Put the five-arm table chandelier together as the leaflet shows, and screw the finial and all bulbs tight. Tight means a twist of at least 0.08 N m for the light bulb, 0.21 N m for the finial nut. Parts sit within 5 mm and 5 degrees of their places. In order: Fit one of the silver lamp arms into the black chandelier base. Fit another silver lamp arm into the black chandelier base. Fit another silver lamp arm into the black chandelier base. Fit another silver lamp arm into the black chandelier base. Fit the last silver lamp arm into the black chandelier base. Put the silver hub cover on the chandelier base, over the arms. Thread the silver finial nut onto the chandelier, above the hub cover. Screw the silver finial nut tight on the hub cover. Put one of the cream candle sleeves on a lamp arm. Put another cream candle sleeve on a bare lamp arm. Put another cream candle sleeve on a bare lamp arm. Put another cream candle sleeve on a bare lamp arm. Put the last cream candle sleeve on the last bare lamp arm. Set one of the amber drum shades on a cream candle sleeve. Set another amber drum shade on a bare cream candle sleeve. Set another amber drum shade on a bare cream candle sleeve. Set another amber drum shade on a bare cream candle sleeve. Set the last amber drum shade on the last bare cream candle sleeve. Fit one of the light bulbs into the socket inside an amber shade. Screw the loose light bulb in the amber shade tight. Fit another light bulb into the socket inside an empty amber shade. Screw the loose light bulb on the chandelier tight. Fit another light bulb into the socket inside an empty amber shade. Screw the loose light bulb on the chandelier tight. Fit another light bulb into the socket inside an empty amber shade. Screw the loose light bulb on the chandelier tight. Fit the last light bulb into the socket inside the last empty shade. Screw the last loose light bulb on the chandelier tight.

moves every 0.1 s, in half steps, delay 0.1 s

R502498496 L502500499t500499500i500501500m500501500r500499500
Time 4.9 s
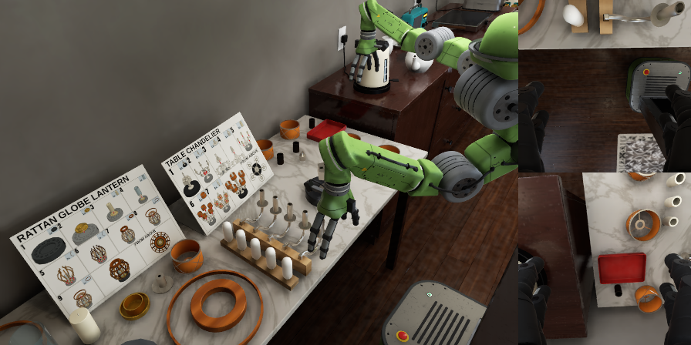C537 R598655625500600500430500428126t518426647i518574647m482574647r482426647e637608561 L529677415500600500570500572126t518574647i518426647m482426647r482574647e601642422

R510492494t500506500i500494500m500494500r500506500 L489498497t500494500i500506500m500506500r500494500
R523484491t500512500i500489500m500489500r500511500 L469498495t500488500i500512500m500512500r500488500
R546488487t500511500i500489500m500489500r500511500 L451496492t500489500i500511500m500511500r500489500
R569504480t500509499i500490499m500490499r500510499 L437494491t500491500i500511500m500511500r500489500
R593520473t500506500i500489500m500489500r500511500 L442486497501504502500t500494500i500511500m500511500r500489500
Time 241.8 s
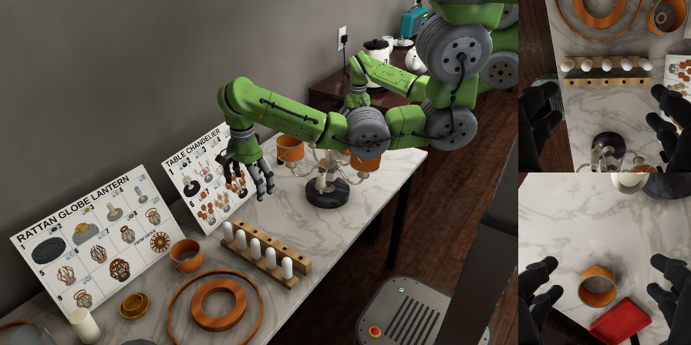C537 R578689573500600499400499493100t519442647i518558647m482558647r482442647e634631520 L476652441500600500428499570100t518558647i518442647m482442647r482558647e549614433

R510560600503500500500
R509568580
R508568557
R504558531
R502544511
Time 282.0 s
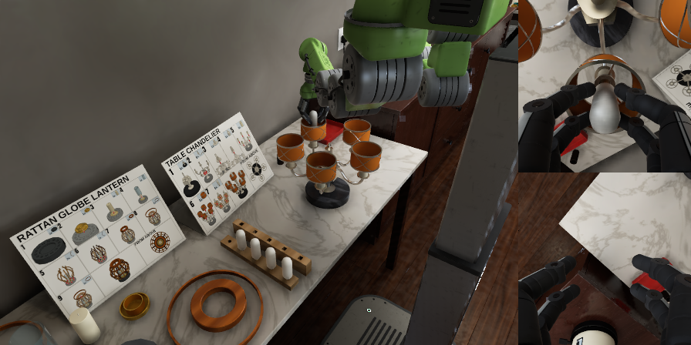C537 R620648590500600499400500492060t519462647i518538647m482538646r482462647e613607517 L534668556501600498404501472019t518517647i518482647m482482646r482517646e539605480

L500496497500384503500
L499498496500384503500
L500498494500384503500
L500498494498384501500t500497500i500503500m500502500r500498500
L499498496500384500500t500495500i500505500m500504500r500496500
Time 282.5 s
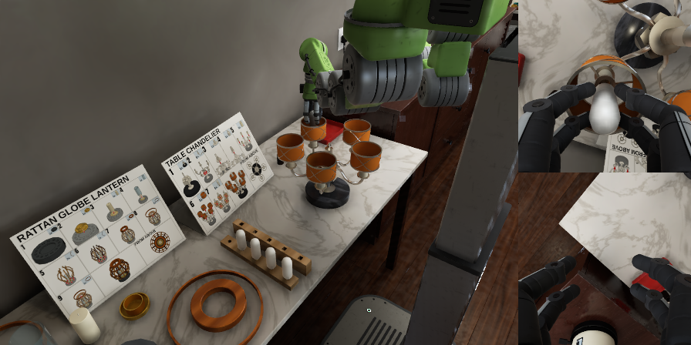C537 R620648590500600499400500492060t519462647i518538647m482538646r482462647e613607517 L534668556501600498479498402019t518517647i518483647m482483646r482517646e539606480

L499498496500392503500t500495500i500505500m500504500r500496500
L500498494500432503500t500495500i500505500m500504500r500495500
Lt500495500i500505500m500504500r500495500
L500500494500496500500t500499500i500505500m500505500r500495500
Lt500498499i500502499m500501499r500499499
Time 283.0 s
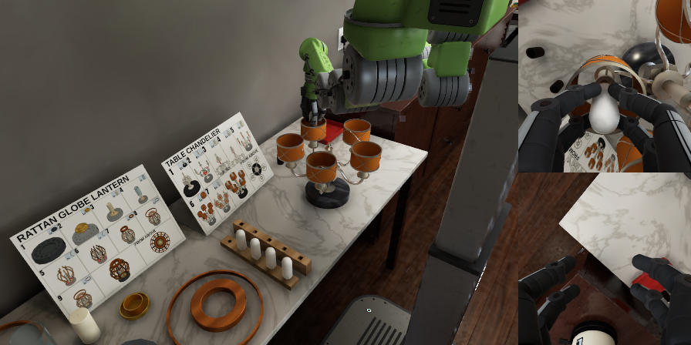C537 R620648590500600499400500492060t519462647i518538647m482538646r482462647e613607517 L534668556501600498541498409005t518510647i518489647m482487647r482512647e539607480

Lt500495498i500506497m500506497r500494497
L500498494502508499500t500492496i500511494m500511495r500489495
L500498494502548499500t500491496i500513494m500513495r500487495
L500498497502592499500r500488495
L500498497502614499500
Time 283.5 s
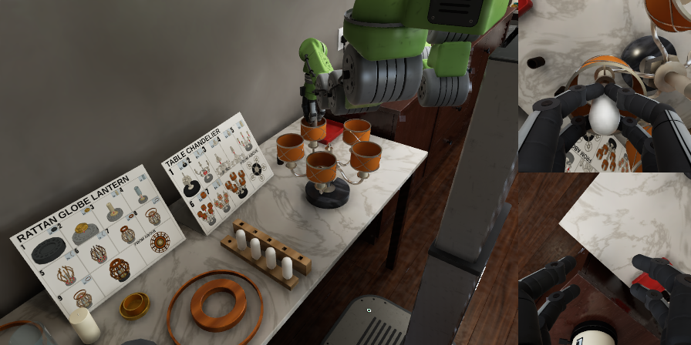C537 R620648590500600499400500492060t519462647i518538647m482538646r482462647e613607517 L534668556501600498518498402000t519506645i518492645m482490645r482510646e539607479

L502496496502616499500
L502496496500616497500
L500498497500616497500
L499498496502616499500
L499496496502618499500
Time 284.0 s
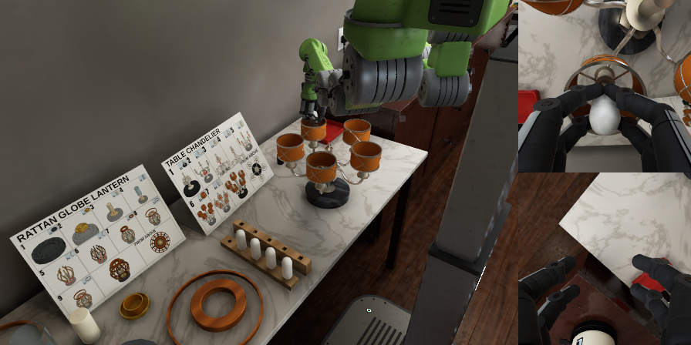C537 R620648590500600499400500492060t519462647i518538647m482538646r482462647e613607517 L534668556501600498422499437000t519506645i518492645m482491645r482510646e539605480

L500496494502618499500
L500496497500616497500e498496501
L500498497500616497500
L500498497502616499500
L502496496503616497500
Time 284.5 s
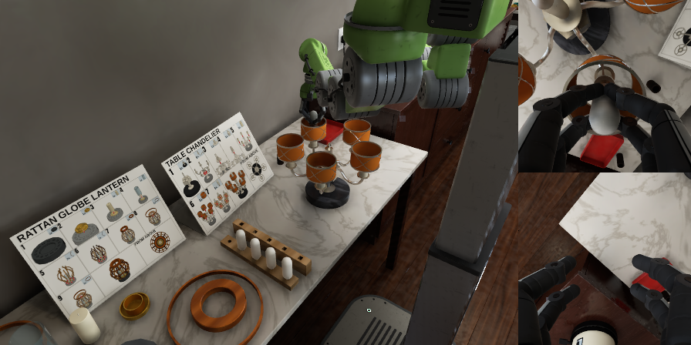C537 R620648590500600499400500492060t519462647i518538647m482538646r482462647e613608517 L534668556501600498408502540000t519506645i518492645m482491645r482510646e539605480

L502496496500616497500
L499496496502616499500
L499498496502616499500
L499498496502616499500
L502496496502616499500
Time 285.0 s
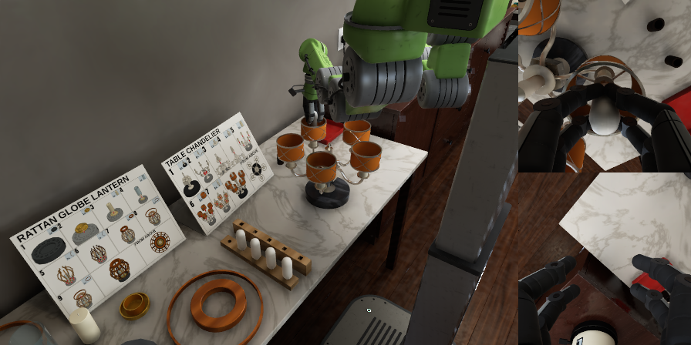C537 R620648590500600499400500492060t519462647i518538647m482538646r482462647e613608517 L534668556501600498492502600000t519506645i518492645m482491645r482510646e539603480

L502498496503616497500
L500498494500618497500
L499498496500618497500
L500498497502616499500
L500498494503616497500
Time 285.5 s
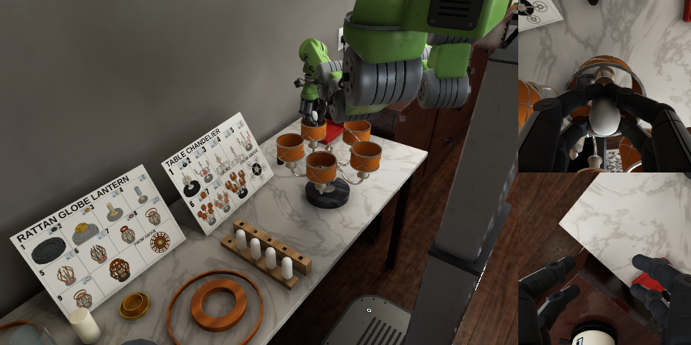C537 R620648590500600499400500492060t519462647i518538647m482538646r482462647e613608517 L534669556501600498584500554000t519506645i518492645m482491645r482510646e539600480

L500498494503616497500
L500498494502616499500
L500498494502608499500
L502498496500568497500t499499499i500506497m500505497r500493497
L499498496500526500500t499506501i500497500m500498500r500501500
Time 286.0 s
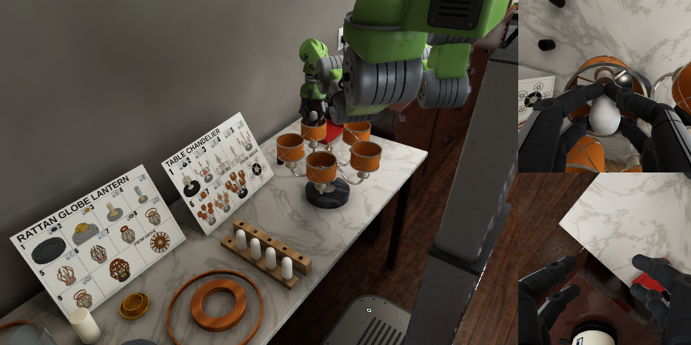C537 R620648590500600499400500492060t519462647i518538647m482538646r482462647e613608517 L534669556501600498590498457000t519506645i518492645m482491645r482510646e539596480

Lt499511501i500491501m500492501r500507501
Lt500510502i500490502m500492502r500508501
Lt500508501i500491501m500492501r500508501
Lt500502500i500497500m500497500r500503500
hold
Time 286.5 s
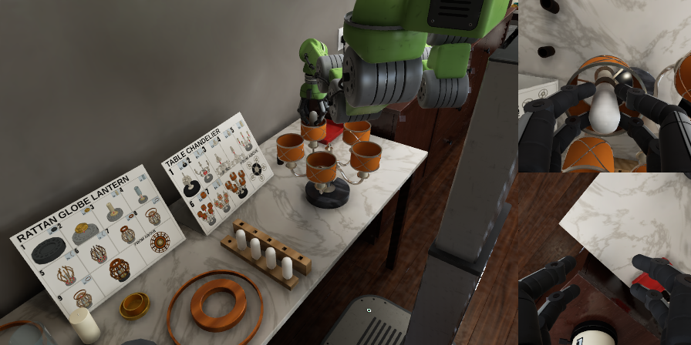C537 R620648590500600499400500492060t519462647i518538647m482538646r482462647e613608517 L534669556501600498588499453021t519518647i518482647m482482647r482518647e539596480

Li500501500r500499500
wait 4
L502496496
hold
hold
L500498494
hold
L500498494500492500500
L500498494500452500500
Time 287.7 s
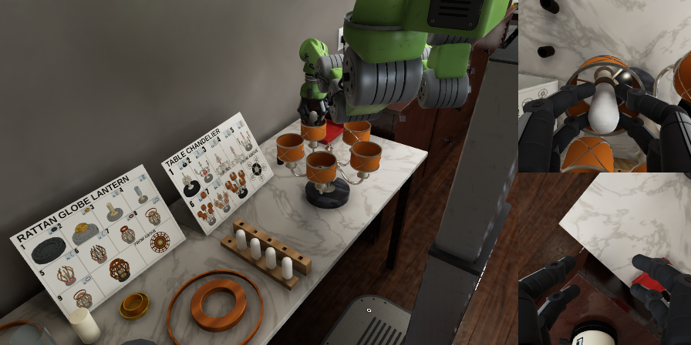C537 R620648590500600499400500492060t519462647i518538647m482538646r482462647e613608517 L534668556501600498588499453020t518518646i518482647m482482646r482518647e539596480

L500498497500408500500
L500498497500388503500
Re500498503 L500496494500384503500e501526502
L500498494498384501500
L500500494498384501500
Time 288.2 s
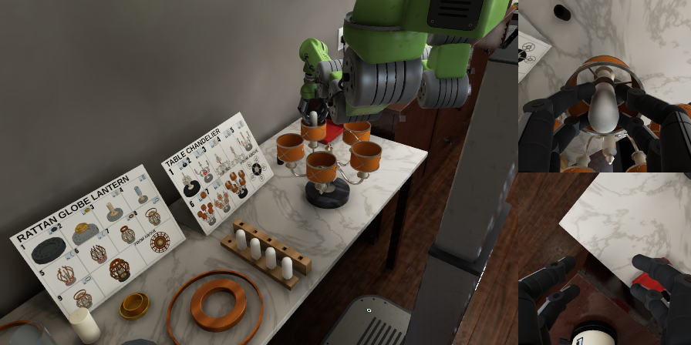C537 R620648590500600499400500492060t519462647i518538647m482538646r482462647e613608517 L534668556501600498596500528020t518518646i518482647m482482646r482518647e539600480

L500496497500384503500
L502498496500384503500
L502498496498384501500
L500498494498384501500
L499498496500384503500
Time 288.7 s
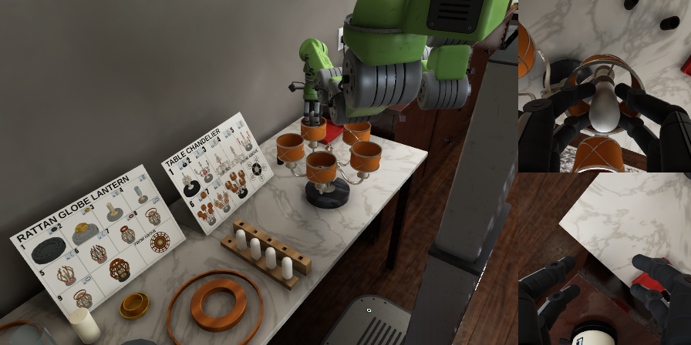C537 R620648590500600499400500492060t519462647i518538647m482538646r482462647e613607517 L535668556501600498520502598020t518518646i518482647m482482646r482518647e539604480

L499498496500382503500
L500498497498382501500
L502498496498384501500
L500498494498386501500
L500498494498384501500
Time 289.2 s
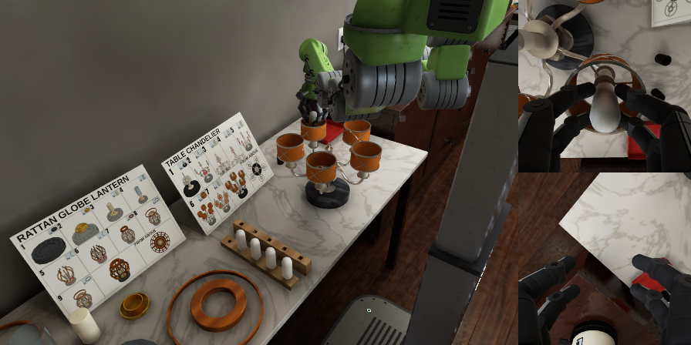C537 R620648590500600499400500492060t519462647i518538647m482538646r482462647e613607517 L534668556501600498423502564020t518518646i518482647m482482646r482518647e539607480

L499498496500384503500
L499498496500384503500
L502498496498384501500
L502496496498384501500
L500498494498384501500
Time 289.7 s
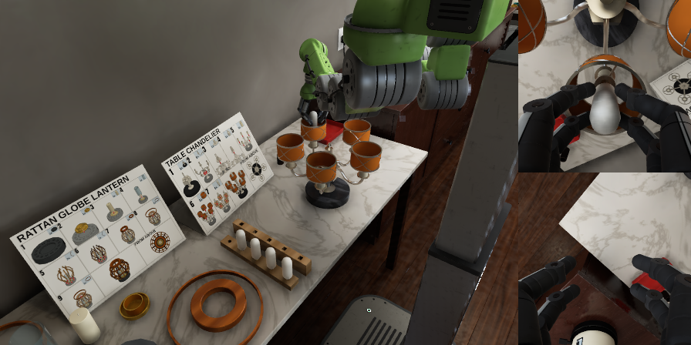C537 R620648590500600499400500492060t519462647i518538647m482538646r482462647e613607517 L534668556501600498408500462020t518518646i518482647m482482646r482518647e539608480

L499498496498384501500
L500498497500384503500
L500498497500384503500t500498500i500503500m500502500r500497500
L500498494500384503500t500496500i500505500m500504500r500495500
L500496494500390503500t500496500i500505500r500495500
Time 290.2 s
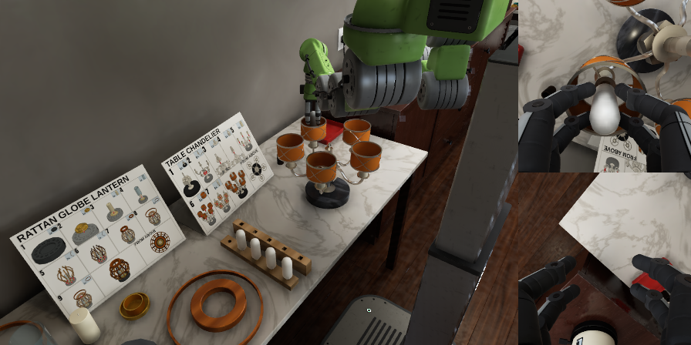C537 R620648590500600499400500492060t519462647i518538647m482538646r482462647e613607517 L535668556501600498489498401018t518517646i518483647m482482646r482517647e539608480

L500498494500432500500t500496500i500505500m500504500r500495500
L499498496500476500500t500496500i500505500m500504500r500494500
L499498496500496500500t500496500i500505500m500505500r500494500
Lt500496500i500500499m500499500r500500499
Lt500499500i500503499m500502499r500496498
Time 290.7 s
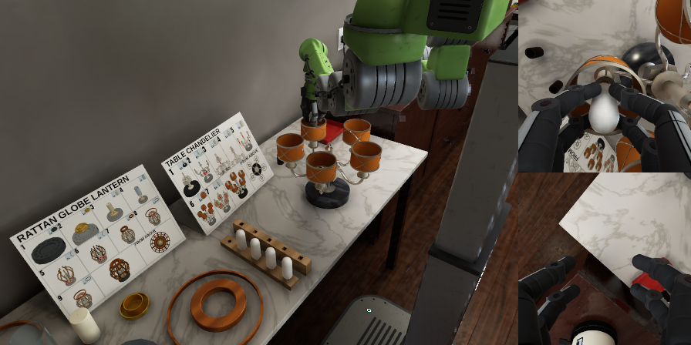C537 R620648590500600499400500492060t519462647i518538647m482538646r482462647e613607517 L534668556501600498541498409006t518511646i518489647m482487647r482511648e539609480

L502500496500508500500t500497498i500508497m500507497r500491496
L502498496502548499500t500495497i500512496m500511496r500487495
L499498496502592499500
L499498496502614499500t500496498i500509496m500510496
L500498494502616499500t500496499i500510496m500511496r500487495
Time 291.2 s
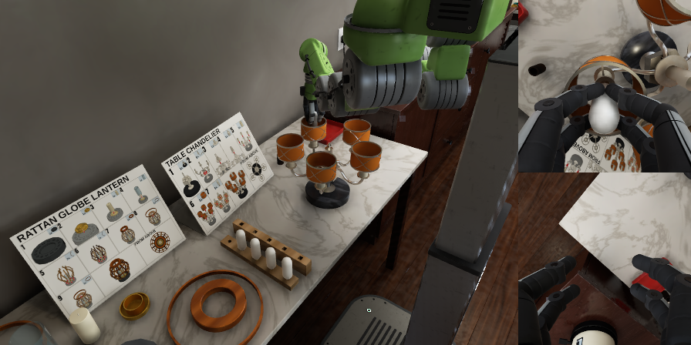C537 R620648590500600499400500492060t519462647i518538647m482538646r482462647e613607517 L534668556501600498508498400000t519508645i518492646m482489646r482510647e539609480

L502498496502616496500t500495498i500511495m500512495r500485494
L502498496500616497500t500495498
L499498496502616499500t499494498i500512495m500512495r500484494
L500498494502616499500
L500498494500616497500
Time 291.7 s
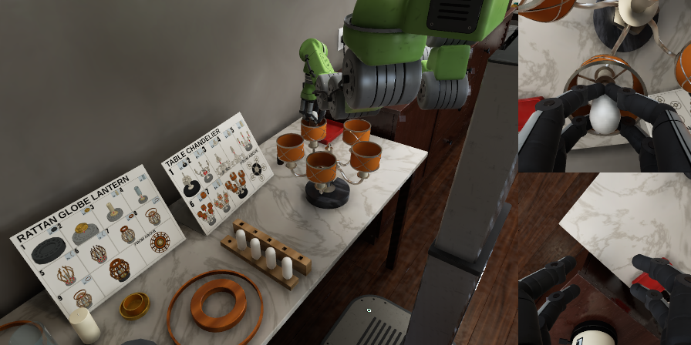C537 R620648590500600499400500492060t519462647i518538647m482538646r482462647e613607517 L534669556501600498416500446000t519507645i518493646m482491645r482508647e539608480

L502498496500616497500m500512495r500485493
L500498497502618499500
L500498494503616497500
L500498494503616497500
L500498494502616499500
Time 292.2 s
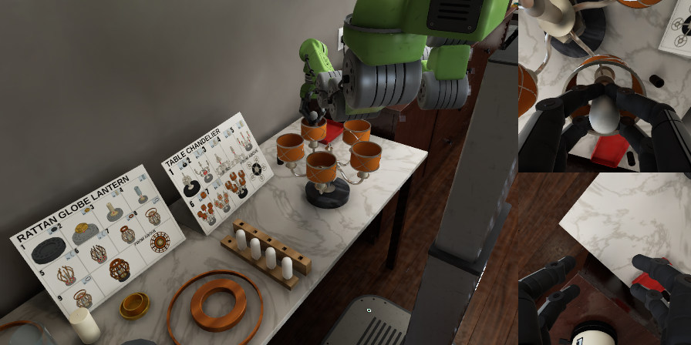C537 R620648590500600499400500492060t519462647i518538647m482538646r482462647e613607517 L535669556501600498413502549000t519506645i518493646m482491645r482508647e539607480

L502498496502616499500
L500498497502616499500
L499498496500618497500
L500498494500618497500
L500498494503616497500
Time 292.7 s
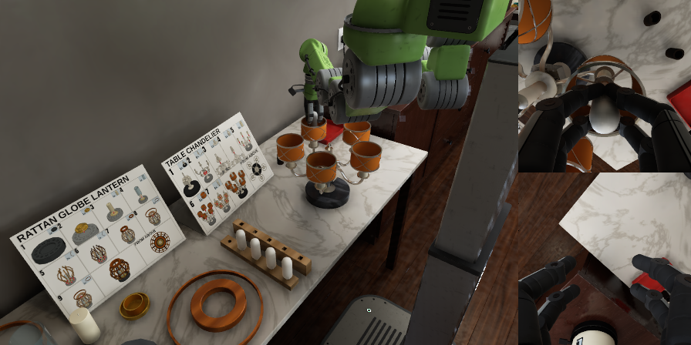C537 R620648590500600499400500492060t519462647i518538647m482538646r482462647e613607517 L534669556501600498502502600000t519506645i518493646m482492645r482508647e539604480

L502498496503616497500
L500498494502616499500
L500498494502616499500
L500498497500616497500
L500498497500616497500e498486504
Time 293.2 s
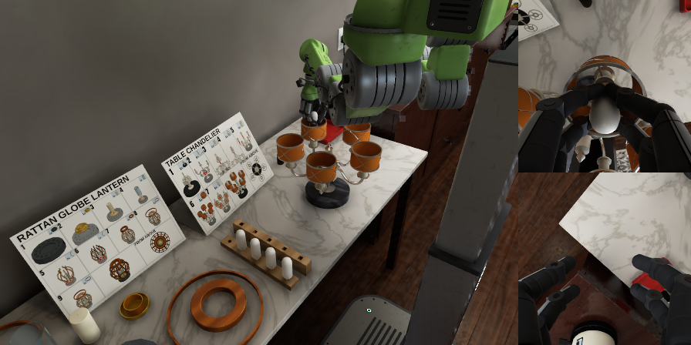C537 R620648590500600499400500492060t519462647i518538647m482538646r482462647e613607517 L535669556501600498589500545000t519506645i518493646m482492645r482508647e539601479

L500498494502616499500
L500498494502608499500t499494497
L500498494500570497500t499498498i500507496m500506497r500491495
Lt499505500i500497499m500498500r500502498
L499498496500504500500t499510501i500490500m500492501r500509500
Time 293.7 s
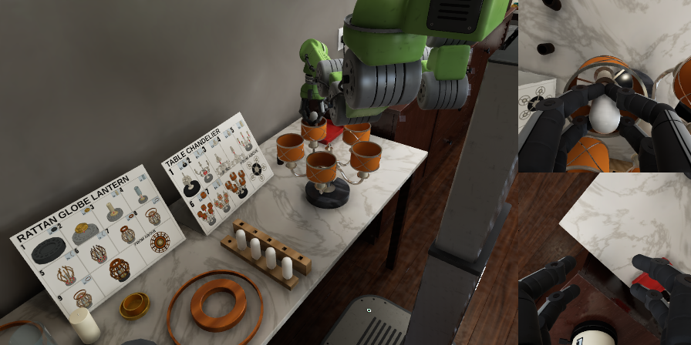C537 R620648590500600499400500492060t519462647i518538647m482538646r482462647e613607517 L535669556501600498589498455000t519507645i518493646m482491645r482508647e539598480

Lt499511502i500489501m500491501r500509500
Lt500509502i500490502m500491502r500509501
Lt500503501i500495501m500496501r500504501
Li500499500m500499500r500501500
Lt500499500i500501500
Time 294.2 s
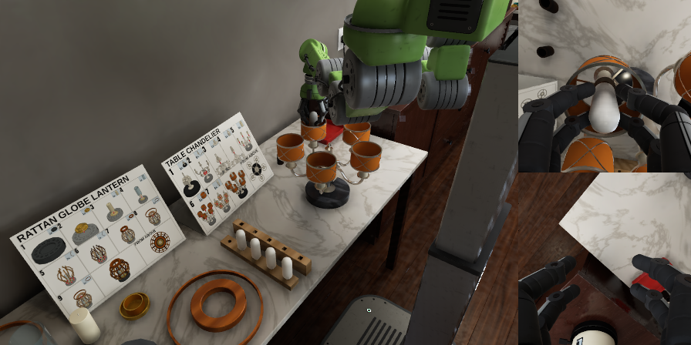C537 R620648590500600499400500492060t519462647i518538647m482538646r482462647e613607517 L534669556501600498588498453020t518518647i518482647m482482647r482518646e539598480

Lm500501500r500499500
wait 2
L500498494501456502500
L500498494500412503500
L502498496498394501500
L502498496500392500500
L499498496500392503500
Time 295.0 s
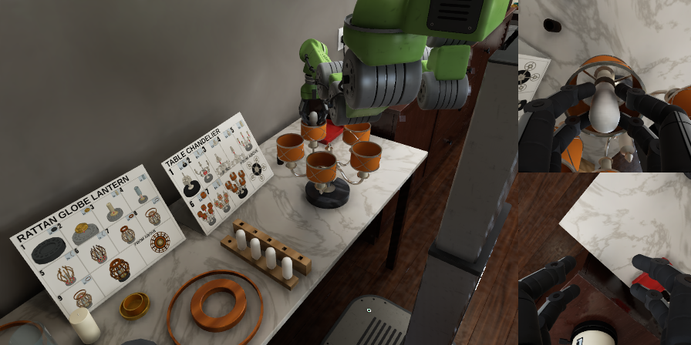C537 R620648590500600499400500492060t519462647i518538647m482538646r482462647e613607517 L535669556501600498600499503020t518518647i518482647m482483647r482518647e539600480

L499498496500392503500
L502496496500394503500
L500498494498394501500
L502498496498392501500
L500498494498392501500
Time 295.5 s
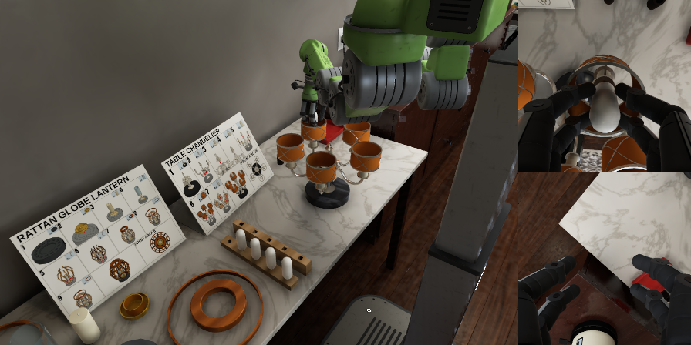C537 R620648590500600499400500492060t519462647i518538647m482538646r482462647e613607517 L535669556501600498552501585020t518518647i518482647m482483647r482518647e539604480

L500498494500392503500
L499498496500394503500t500497500i500503500m500503500r500497500
L502500496498394501500t500494500i500505500m500506500r500495500
L500498497498400501500i500506500r500495500
L500496497501436502500t500494500i500506500m500506500r500495500
